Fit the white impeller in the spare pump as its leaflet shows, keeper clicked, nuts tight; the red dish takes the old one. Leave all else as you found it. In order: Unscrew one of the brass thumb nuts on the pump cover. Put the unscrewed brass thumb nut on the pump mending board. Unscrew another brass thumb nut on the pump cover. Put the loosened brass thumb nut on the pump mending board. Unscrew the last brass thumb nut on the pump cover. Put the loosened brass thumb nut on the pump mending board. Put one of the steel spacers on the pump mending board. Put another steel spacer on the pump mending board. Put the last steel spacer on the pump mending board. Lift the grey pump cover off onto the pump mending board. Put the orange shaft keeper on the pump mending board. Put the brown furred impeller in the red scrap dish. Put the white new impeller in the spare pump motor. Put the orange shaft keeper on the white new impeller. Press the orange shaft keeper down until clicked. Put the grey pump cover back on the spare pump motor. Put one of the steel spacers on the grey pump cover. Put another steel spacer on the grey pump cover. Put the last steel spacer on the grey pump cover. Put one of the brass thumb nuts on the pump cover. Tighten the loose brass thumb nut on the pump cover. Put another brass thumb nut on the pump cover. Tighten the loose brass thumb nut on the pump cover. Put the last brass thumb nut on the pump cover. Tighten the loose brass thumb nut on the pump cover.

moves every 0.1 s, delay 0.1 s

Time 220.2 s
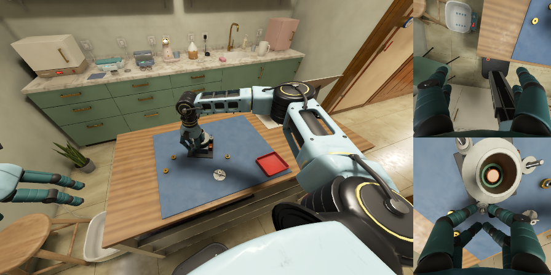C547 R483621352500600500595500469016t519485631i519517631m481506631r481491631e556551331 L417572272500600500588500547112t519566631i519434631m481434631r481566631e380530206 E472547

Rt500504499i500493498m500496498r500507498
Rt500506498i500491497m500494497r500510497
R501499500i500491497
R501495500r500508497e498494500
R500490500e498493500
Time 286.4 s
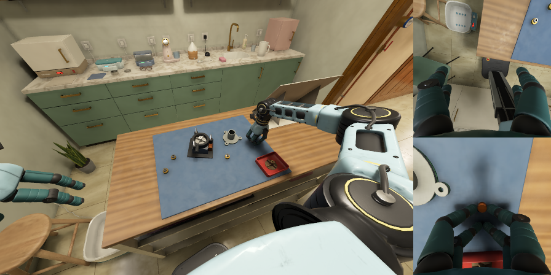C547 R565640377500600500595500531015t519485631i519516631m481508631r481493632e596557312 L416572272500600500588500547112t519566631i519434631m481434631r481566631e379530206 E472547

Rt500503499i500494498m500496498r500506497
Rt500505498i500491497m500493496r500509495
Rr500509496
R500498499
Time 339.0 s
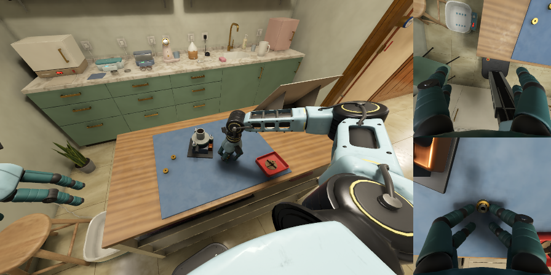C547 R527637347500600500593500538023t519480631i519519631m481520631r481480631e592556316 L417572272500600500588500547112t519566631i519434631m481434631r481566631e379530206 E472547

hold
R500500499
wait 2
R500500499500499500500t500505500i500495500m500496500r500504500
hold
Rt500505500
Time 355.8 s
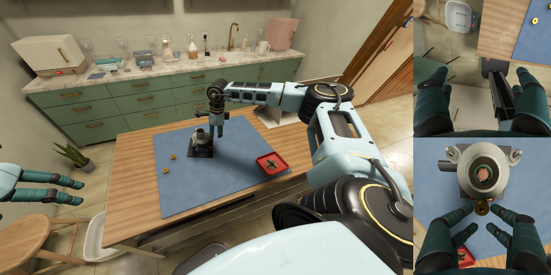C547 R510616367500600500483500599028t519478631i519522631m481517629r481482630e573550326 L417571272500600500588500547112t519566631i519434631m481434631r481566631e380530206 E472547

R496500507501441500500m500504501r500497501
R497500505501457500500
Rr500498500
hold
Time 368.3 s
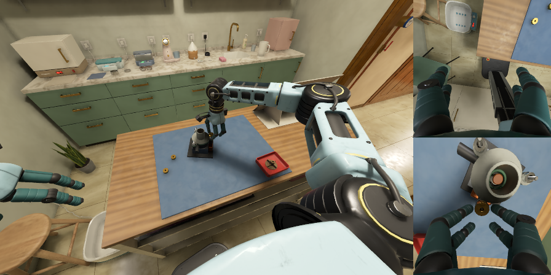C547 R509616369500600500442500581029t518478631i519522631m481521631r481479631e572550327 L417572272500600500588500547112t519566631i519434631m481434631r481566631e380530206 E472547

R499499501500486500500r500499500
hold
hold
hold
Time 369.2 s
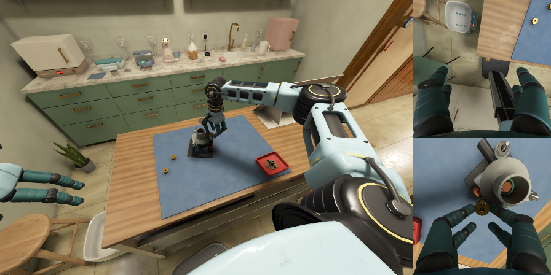C547 R508616370500600500428500569022t518481631i519520631m481518631r481482631e571550327 L417572272500600500588500547112t519566631i519434631m481434631r481566631e380530206 E472547

R501500498501506500500
R502500496500522500500t500504498i500492497m500495498r500505498
R504499494500540500500t500510497i500484495m500489496r500511496e503498499
R504499492500554500500t500514495i500478492m500483492r500516493e505498498
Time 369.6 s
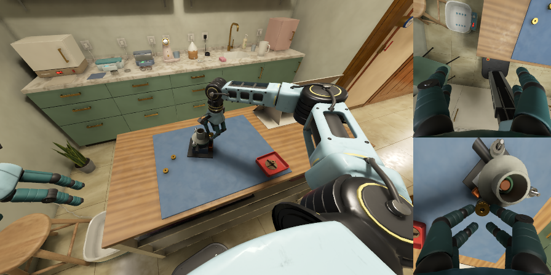C547 R509616369500600500444500583021t518482630i519518631m481512629r481487629e572551327 L417572272500600500588500547112t519566631i519434631m481434631r481566631e380530206 E472547

R504499490500560500500i500480492m500486494e505496498
R502499489500562501500t500513496
R501499489500562501500
R499499489500562500500
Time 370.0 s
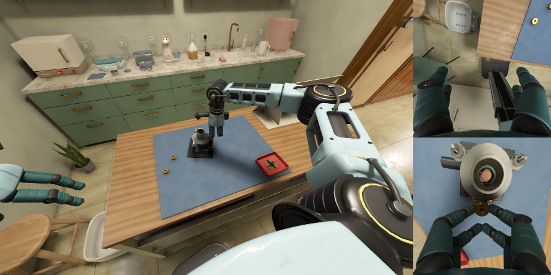C547 R510617366500600501510499599018t518483630i519517631m481506627r481494627e574550326 L417572272500600500588500547112t519566631i519434631m481434631r481566631e380530206 E472547

R497499489499562500500i500481492
R495499490499562500500
R494499491500559500500e497499501
R496499494500542500500e497498501
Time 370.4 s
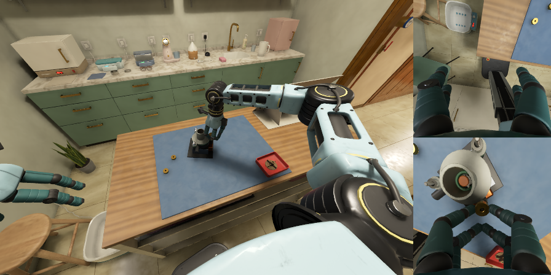C547 R508617363500600500573500569018t518483631i519517631m481506627r481494627e574550326 L417572272500600500588500547112t519566631i519434631m481434631r481566631e380530206 E472547

Re497498501
R500499498500508500500
hold
hold
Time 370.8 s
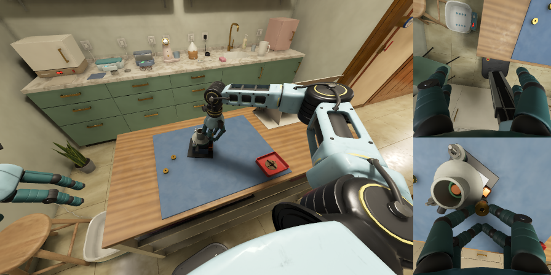C547 R508617363501600500585500553018t518483631i519517631m481506627r481494627e574550326 L417572272500600500588500547112t519566631i519434631m481434631r481566631e380530206 E472547

hold
Rt500507498i500490497m500496499r500504499
R501499499500496500500t500501500i500501500m500499500r500499500
R503499501500479500500t500498500i500502500m500502500r500498500
R505499503500459500500t500496500i500504500m500504500r500496500
R507500506500445500500t500496500i500503500m500505500r500496500
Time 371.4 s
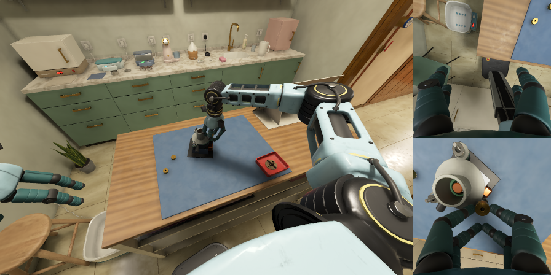C547 R508617363501600500573500568024t518481631i519520631m481507627r481491627e574550326 L417572272500600500588500547112t519566631i519434631m481434631r481566631e380530206 E472547

R506500508500439501500t500497500
R504500508500438500500t500499500m500507501r500494501e497499501
R502499509501437500500m500509502r500492502
R500499509501437500500m500509503r500491503
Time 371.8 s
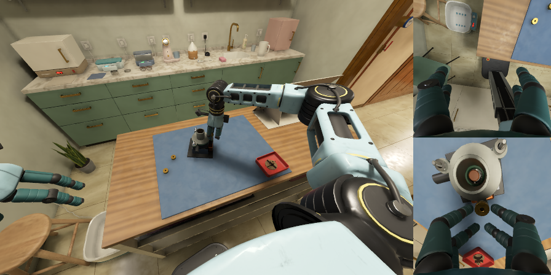C547 R510617366500600500511500599028t518478631i519522631m481514628r481486628e574550326 L417572272500600500588500547112t519566631i519434631m481434631r481566631e380530206 E472547

R499499509500437500500t501500500m500507503
R497500508500437500500m500505502r500495502
R496500507500440500500
R497499505501457500500
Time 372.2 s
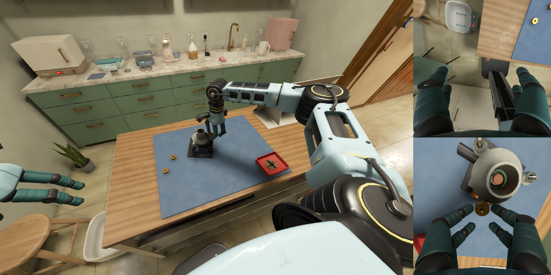C547 R509617369500600500442500582028t519478631i519522631m481521631r481479631e572551327 L417572272500600500588500547112t519566631i519434631m481434631r481566631e380530206 E472547

R498499502
Rm500501500r500499500
R500500499500498500500
hold
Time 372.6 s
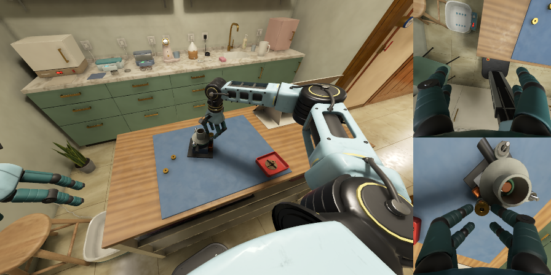C547 R508617370500600500427500568028t519478631i519522631m481522631r481478631e571551327 L417572272500600500588500547112t519566631i519434631m481434631r481566631e380530206 E472547

hold
hold
R501499499500501500500t500505500i500495500m500495500r500505500
R501499498500502500500
Rt500505500i500495500m500495500r500505500
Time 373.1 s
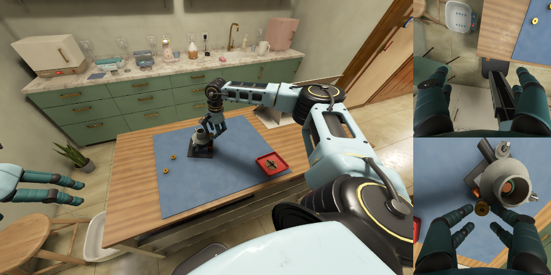C547 R508617370500600500427500568025t519480631i519521631m481521631r481479631e571551327 L417572272500600500588500547112t519566631i519434631m481434631r481566631e380530206 E472547

R501499499500502500500t500499500i500499500m500495500r500505500
R501499499500502500500t500503499i500494498m500496499r500504499
R501499499500506500500t500508497i500487495m500490496r500510496
R502499496500522500500t500514495i500480492m500484493r500516493e500497500
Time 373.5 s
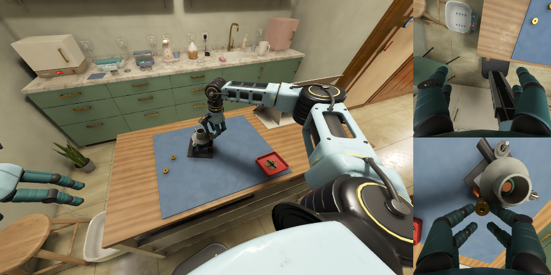C547 R508617370500600500429500570022t519481631i519519631m481515631r481485631e571551327 L417572272500600500588500547112t519566631i519434631m481434631r481566631e380530206 E472547

R504499493500540500500i500480492m500485493r500515493e503496499
R504499491500554500500t500514495i500480492m500489495r500511495
R503499490500560501500i500480492
R502499489500561500500
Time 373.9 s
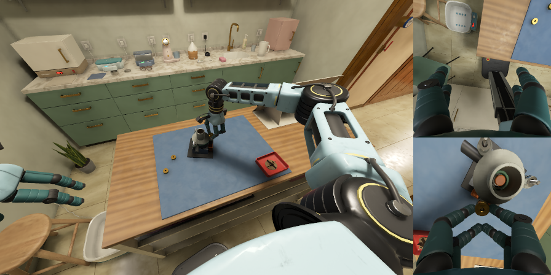C547 R509617368500600500466500594019t519483631i519518631m481506627r481494627e573550326 L417572272500600500588500547112t519566631i519434631m481434631r481566631e379530206 E472547

R500499489500562500500
R498499489500562500500
R497499490500562500500e499496500
R495499490500562501500
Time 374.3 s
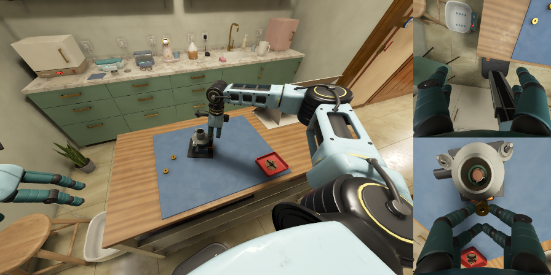C547 R509617365500600500536500593019t519483631i519518631m481506627r481494627e574550326 L417572272500600500588500547112t519566631i519434631m481434631r481566631e380530206 E472547

R494499492500559500500
R496499494500542500500
R498499496500523500500
hold
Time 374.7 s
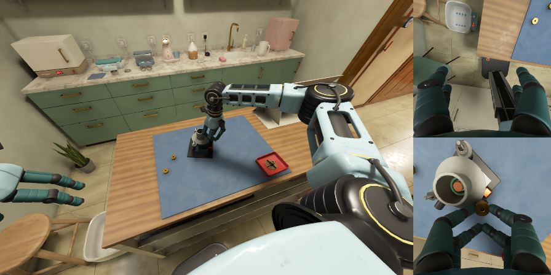C547 R508617363501600500583500556019t519483631i519518631m481506627r481494627e574549326 L417572272500600500588500547112t519566631i519434631m481434631r481566631e380530206 E472547

hold
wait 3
Rt500510497i500484495m500494498r500506498
R501499499500496500500t500503499i500495498m500498499r500502499
R503499501500479500500t500499500i500501500m500501500r500499500
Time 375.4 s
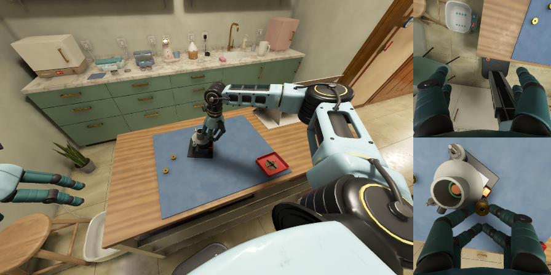C547 R508617362500600500585500553019t519483631i519518631m481506627r481494627e574549326 L417572272500600500588500547112t519566631i519434631m481434631r481566631e380530206 E472547

R505499504500459500500t500497500i500503500m500503500r500497500
R506499506500445500500t500496500i500504500m500505500r500495500
R506499508500439500500m500504500r500496500
R504500508500438500500i500501500m500507501r500493501
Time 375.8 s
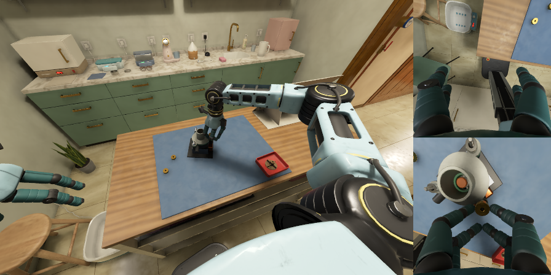C547 R509617364500600500553500585026t519479631i519522631m481510627r481490627e574550326 L417572272500600500588500547112t519566631i519434631m481434631r481566631e380530206 E472547

R502500509500437500500m500508503r500492503e496498501
R500499509501437500500m500509503r500491503
R499499509501437500500m500508503r500493503
R498499508500437500500r500495502
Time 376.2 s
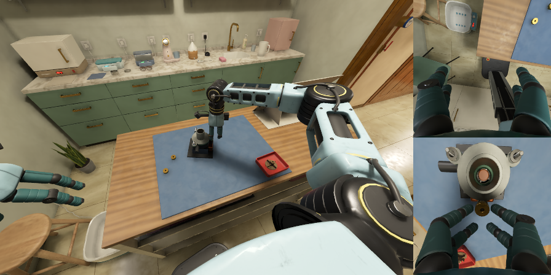C547 R509617367500600500483500599028t519478631i519522631m481518630r481482630e573550326 L417572272500600500588500547112t519566631i519434631m481434631r481566631e380530206 E472547

R496500507500440500500r500497501
R497500505500457500500t500499500r500498500
Rm500501500r500498500
Rm500501500
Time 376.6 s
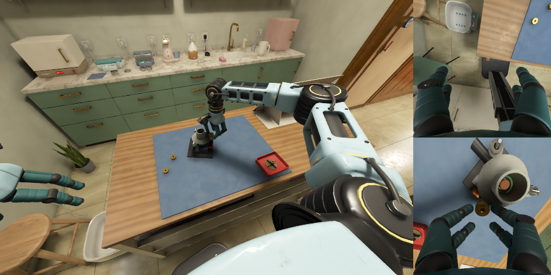C547 R508617370500600500429500571028t519478631i519522631m481521631r481479631e571551327 L417572272500600500588500547112t519566631i519434631m481434631r481566631e380530206 E472547

R500499499
hold
hold
Rt500505500i500495500m500495500r500505500
R501499499500501500500
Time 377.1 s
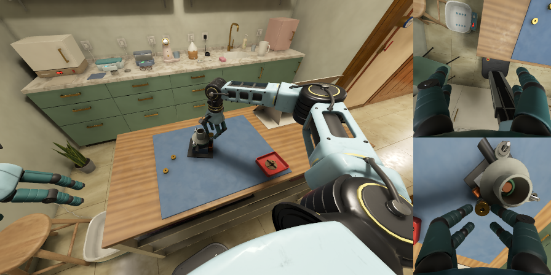C547 R508617370500600500427500568029t519477631i519522631m481522631r481478631e571551327 L417572272500600500588500547112t519566631i519434631m481434631r481566631e380530206 E472547

R501499499500502500500i500495500m500495500
Rt499500500i500499500m500495500r500505500
R501499499500502500500t500502499i500495498m500497499r500503499
R501499498500505500500t500508497i500487495m500490496r500510496
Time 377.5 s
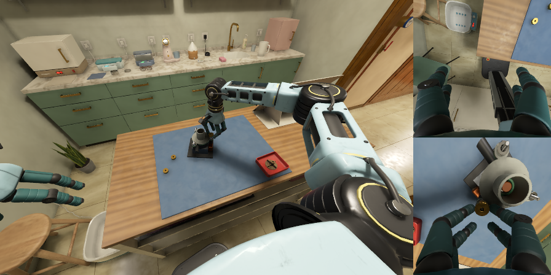C547 R508617370500600500428500570023t518480631i519519632m481516631r481483631e571551327 L417572272500600500588500547112t519566631i519434631m481434631r481566631e380530206 E472547

R502499496500522500500t500513495i500480492m500484493r500516493
R504499493500540500500t500513495i500480492m500484493r500516493
R504499491500554500500t500513496i500480492
R504499489500560500500i500480492m500493497r500507497e505497498
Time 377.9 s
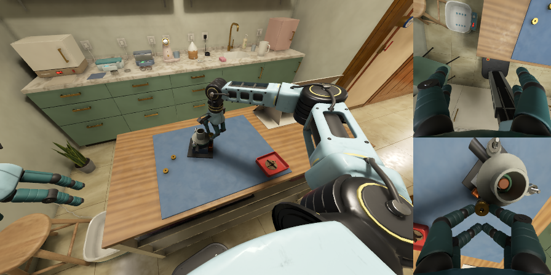C547 R509617369500600500450500587019t518482630i519517631m481506627r481494627e573551326 L417572272500600500588500547112t519566631i519434631m481434631r481566631e380530206 E472547

R502499489500562500500e505497498
R500499489500562500500e502496499
R498499489500562500500
R497499489500562500500
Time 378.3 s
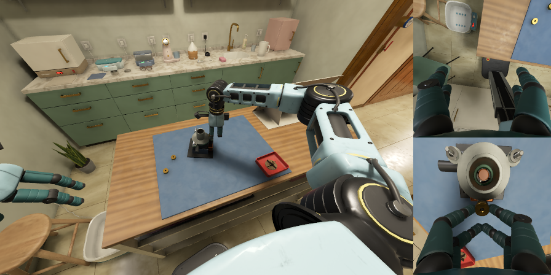C547 R510617366500600500519500598019t518483630i519517631m481506627r481494627e574550326 L417572272500600500588500547112t519566631i519434631m481434631r481566631e380530206 E472547

R495499490500562500500
R494499492500559501500
R495499494500542501500
R498499496500523500500
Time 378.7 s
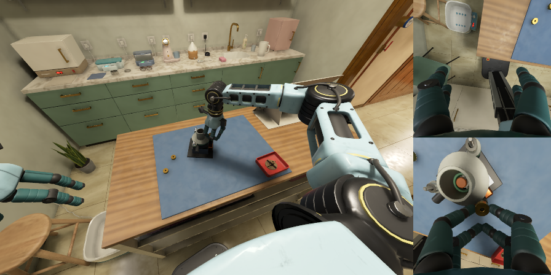C547 R508617363500600500578500563019t518483630i519518631m481506627r481494627e574550326 L417572272500600500588500547112t519566631i519434631m481434631r481566631e380530206 E472547

hold
R500499498500502500500
hold
hold
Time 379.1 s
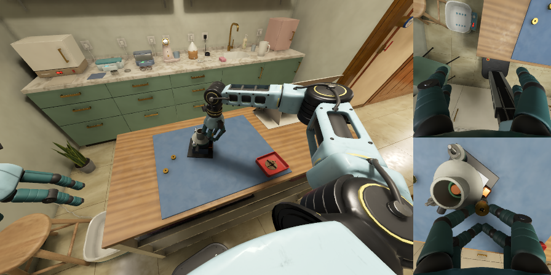C547 R508617362500600500585500553019t519483630i519518631m481506627r481494627e574550326 L417572272500600500588500547112t519566631i519434631m481434631r481566631e380530206 E472547

R501499499500499500500t500506498i500489496m500496498r500504498
R501499499500495500500t500499500i500499500m500499500r500499500
R503499501500479500500t500498500i500502500m500502500r500498500
R505499503500460500500t500496500i500504500m500504500r500496500
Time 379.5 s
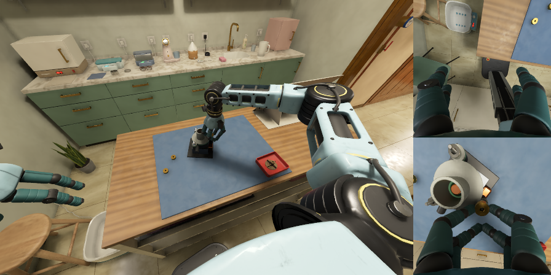C547 R508617363500600500583500556021t519482631i519519631m481506627r481493627e574550326 L417572272500600500588500547112t519566631i519434631m481434631r481566631e380530206 E472547

R506499506500445500500t500496500i500504500m500505500r500496500e499497500
R506500508501439500500t500498500
R504500509501437500500i500501500m500509502r500492502
R502499509501437500500m500509503r500491503
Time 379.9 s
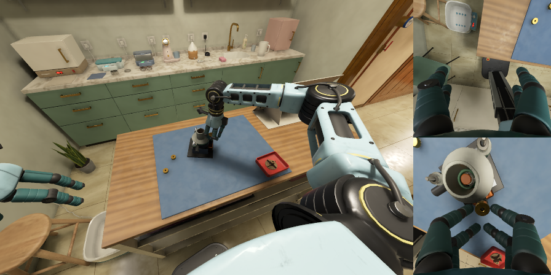C547 R509616365500600500537500593028t519478631i519522631m481511627r481489627e574549326 L417572272500600500588500547112t519566631i519434631m481434631r481566631e380530206 E472547

R500499509500437500500t500499500m500509503r500491503
R499499509500437500500m500507502r500493502
R497499508500437500500
R496500507500441500500m500503501
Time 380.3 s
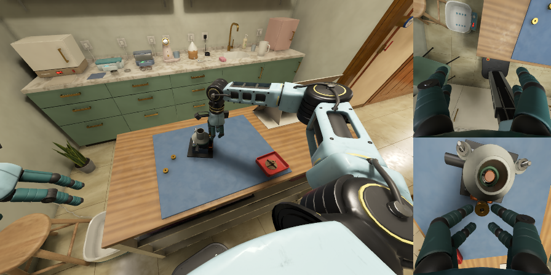C547 R509616368500600500465500594029t519478631i519523631m481520630r481480630e573550327 L417571272500600500588500547112t519566631i519434631m481434631r481566631e380530206 E472547

R497499505501458500500
R498499502501477500500r500499501
hold
hold
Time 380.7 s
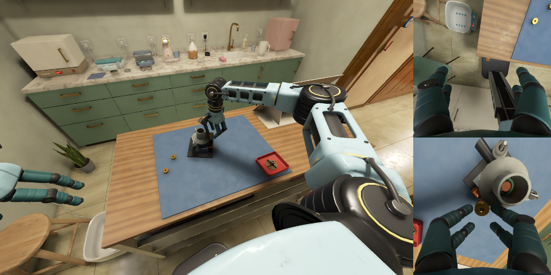C547 R508616370500600500427500569029t519477631i519523631m481522631r481478631e571551327 L417571272500600500588500547112t519566631i519434631m481434631r481566631e380530206 E472547

hold
hold
R501500499500501500500t500504500i500494500m500495500r500505500
hold
R501499499500502500500m500495500r500506500
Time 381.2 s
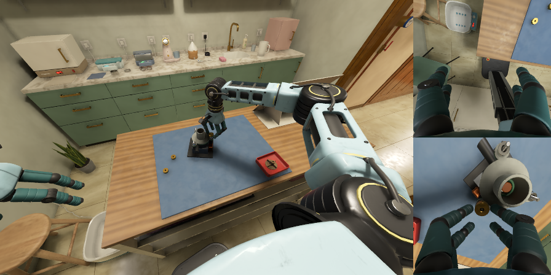C547 R508616370500600500427500569023t519480631i519519631m481520631r481480631e571551327 L417571272500600500588500547112t519566631i519434631m481434631r481566631e380530206 E472547

R501499499500502500500t500504501i500498500m500495500r500505500
R501499499500502500500t500504501i500499500r500504500
R501499498500505500500t500501500i500497499m500499500
R502500496500522500500t500504498i500489496m500493497r500508497e500497500
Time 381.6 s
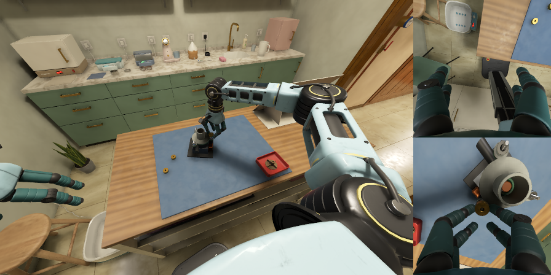C547 R508616370500600500429500571021t519482632i519519632m481515631r481485631e572551327 L417571272500600500588500547112t519566631i519434631m481434631r481566631e380530206 E472547

R504500494500540500500t500509496i500481493m500486494r500514494e503497499
R504500491500554500500t500512495i500478491m500482492r500517492e505496498
R504499489500560500500t500512495m500487494
R502499489500562500500t500514495i500479491m500490496r500510495
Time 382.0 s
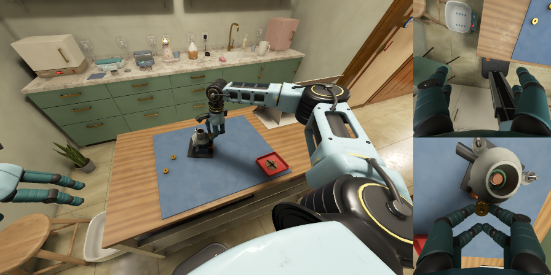C547 R509617368500600500474500597018t518483631i519517631m481506627r481494627e573550326 L417572272500600500588500547112t519566631i519434631m481434631r481566631e380530206 E472547

R500499488500562500500t500513495
R498499489500562500500
R497499489500562501500
R495499490500562501500e497497501
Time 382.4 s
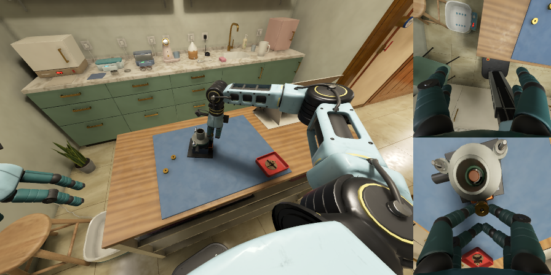C547 R509617365501600500544499590018t518483631i519517631m481506628r481494627e574550326 L417572272500600500588500547112t519566631i519434631m481434631r481566631e380530206 E472547

R494499491500559501500
R495499494500542500500
R497499496500523500500
hold
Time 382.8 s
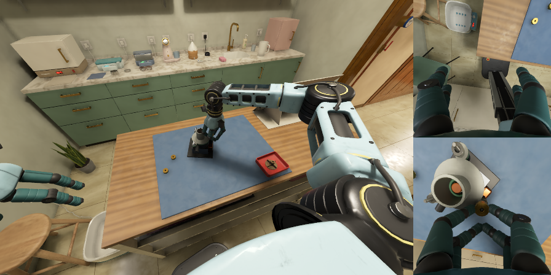C547 R508617363500600500584499554018t518483631i519517631m481506628r481494627e574549326 L417572272500600500588500547112t519566631i519434631m481434631r481566631e380530206 E472547

hold
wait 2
R500499499500499500500t500507498i500489496m500495498r500505498
R501499499500495500500t500499500i500499500m500499500r500499500
R503499501500478500500t500498500i500502500m500502500r500498500
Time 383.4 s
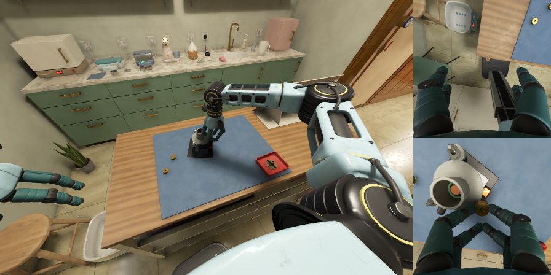C547 R507617363500600500585499553018t518483631i519517631m481506628r481494628e574549326 L417572272500600500588500547112t519566631i519434631m481434631r481566631e380530206 E472547

R505499503500460500500t500496500i500504500m500504500r500496500
R506499506500445500500t500494500i500505499m500511501r500491501
R506499508500439500500i500505499m500512502r500489502
R504499509500438500500t500499500i500502499m500511502r500489502
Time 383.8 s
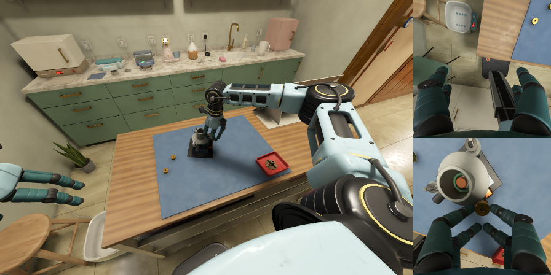C547 R509617364500600500553500585028t518478631i519522631m481512629r481488628e574550326 L417572272500600500588500547112t519566631i519434631m481434631r481566631e380530206 E472547

R502500509500437500500m500507502r500492502e495500502
R500500509500437500500t500501500i500499500m500505501e494499502
R499499508500437500500m500503501r500497501e494499502
R497499508501437500500e492501503
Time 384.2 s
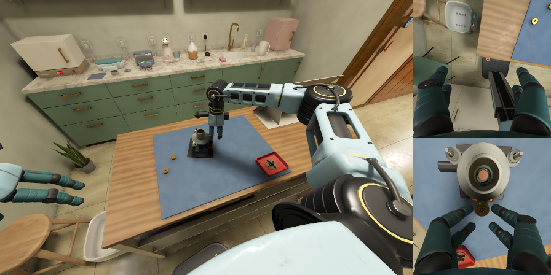C547 R509617367500600500483500599029t518478631i519523631m481521631r481479631e573550326 L417572272500600500588500547112t519566631i519434631m481434631r481566631e380530206 E472547

R496499507501441500500e490501504
R497500505501457500500
R498499502500477500500
R500499500
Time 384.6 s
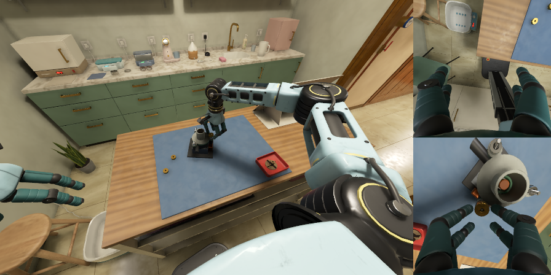C547 R508617370500600500429500571029t518478631i519522631m481522631r481478631e571550327 L417572272500600500588500547112t519566631i519434631m481434631r481566631e380530206 E472547

hold
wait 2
Rt500504500i500496500m500495500r500504500
R501499499500501500500
R501499499500502500500t500504500i500496500m500495500r500505500
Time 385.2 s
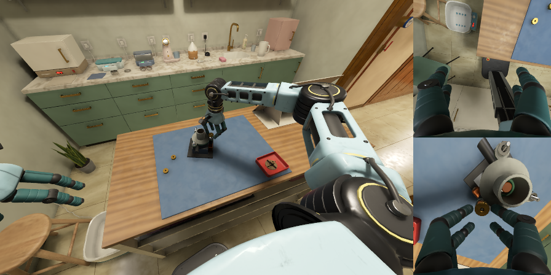C547 R508617370500600500427500568026t518479631i519521631m481520631r481479631e571550327 L417572272500600500588500547112t519566631i519434631m481434631r481566631e380530206 E472547

Rt500504500i500496500m500495500r500505500
R500500498500502500500t500499500i500496500
R501500498500506500500t500504499i500494498m500494498r500505498
R502500496500522500500t500508497i500487495m500488495r500511495
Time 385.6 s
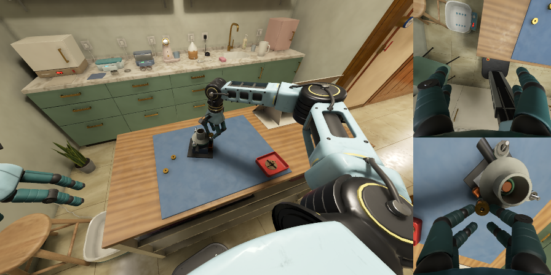C547 R508617370500600500429500570022t518481631i519519631m481515631r481485631e571550327 L417572272500600500588500547112t519566631i519434631m481434631r481566631e380530206 E472547

R504500493500540500500t500513495i500481492m500483492r500516492
R505499491500554500500
R504499490500560500500t500513496i500481493r500510496
R502499489500561500500r500508497e504496498
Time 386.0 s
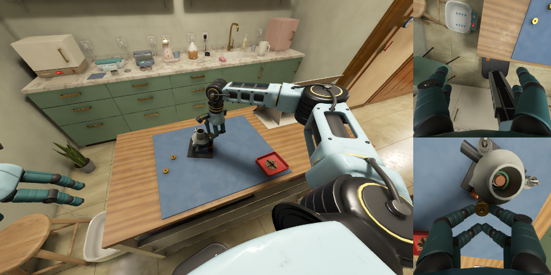C547 R509617368500600500466500594018t518483630i519517630m481505627r481493627e573551326 L417572272500600500588500547112t519566631i519434631m481434631r481566631e380530206 E472547

R500499489500562500500e503498499
R498499489500562500500i500481492e502498499
R497499490500562500500e500500500
R495499490500562500500e497498501
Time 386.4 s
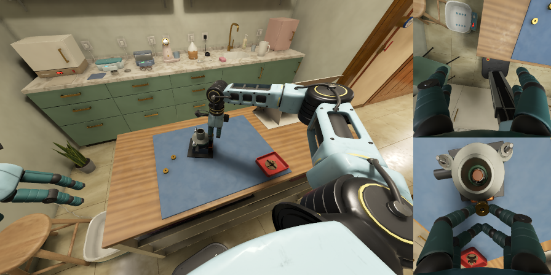C547 R509617365500600500536500593018t518483631i519517631m481505627r481494627e574550326 L417572272500600500588500547112t519566631i519434631m481434631r481566631e379530206 E472547

R494499491500559500500
R496499494500542500500
R498499496500523500500
hold
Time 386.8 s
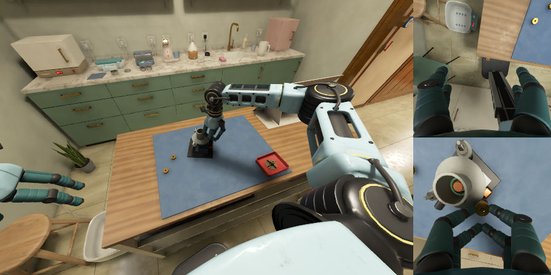C547 R508617363501600500583499556018t518484631i519517631m481505627r481494627e574549326 L417572272500600500588500547112t519566631i519434631m481434631r481566631e380530206 E472547

hold
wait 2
Rt500506498i500490496m500496498r500504498
R501499499500495500500t499500500i500501500m500499500r500499500
R503499501500479500500t500498500i500502500m500502500r500498500
